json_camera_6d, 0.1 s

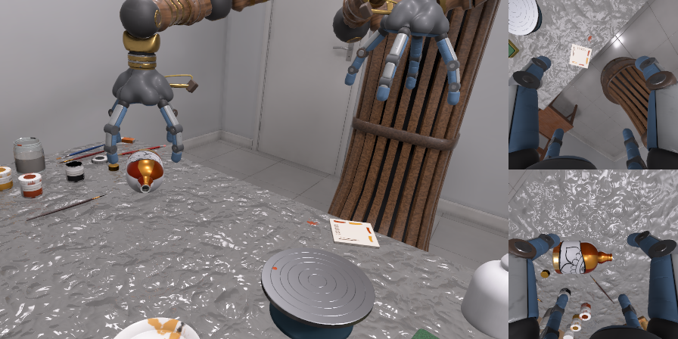R -260 -57 880, -9 92 39, -48 30 -82, 166, tips 0 -92 179, 93 0 179, 0 93 179, -93 0 179. L 312 -179 804, -9 92 39, -82 -29 50, 195, tips 0 110 179, 110 0 179, 0 -110 179, -110 0 179. Camera 1199, 9 -92 -39
{"right": {"position": [-0.260, -0.057, 0.880], "rotation": [0.871, 0.260, -0.417, -0.484, 0.303, -0.821], "gripper": 0.166, "thumb": [0.000, -0.092, 0.179], "index": [0.093, 0.000, 0.179], "middle": [0.000, 0.093, 0.179], "ring": [-0.093, 0.000, 0.179]}, "left": {"position": [0.312, -0.179, 0.804], "rotation": [-0.571, 0.271, -0.775, -0.816, -0.292, 0.499], "gripper": 0.195, "thumb": [0.000, 0.110, 0.179], "index": [0.110, 0.000, 0.179], "middle": [0.000, -0.110, 0.179], "ring": [-0.110, 0.000, 0.179]}}

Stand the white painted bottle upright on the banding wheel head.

{"right": {"position": [-0.263, -0.029, 0.891], "rotation": [0.866, 0.270, -0.421, -0.490, 0.291, -0.821], "gripper": 0.145, "thumb": [0.000, -0.081, 0.179], "index": [0.082, 0.000, 0.179], "middle": [0.000, 0.082, 0.179], "ring": [-0.082, 0.000, 0.179]}, "left": {"position": [0.312, -0.179, 0.804], "rotation": [-0.571, 0.271, -0.775, -0.816, -0.293, 0.499], "gripper": 0.195, "thumb": [0.000, 0.110, 0.179], "index": [0.110, 0.000, 0.179], "middle": [0.000, -0.110, 0.179], "ring": [-0.110, 0.000, 0.179]}}
